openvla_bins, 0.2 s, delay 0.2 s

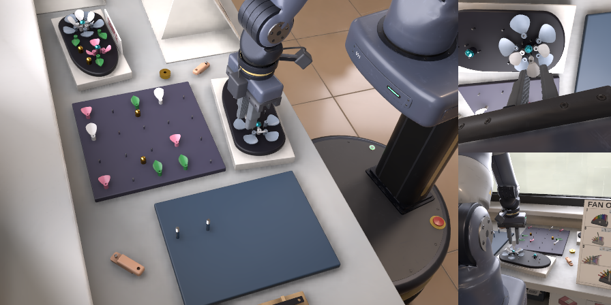R 34 -67 1006, -11 64 76, 50 69 -51, 19. Base. Camera 815, 7 -63 -77

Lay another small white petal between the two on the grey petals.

128 131 132 128 128 128 0 128 128 128
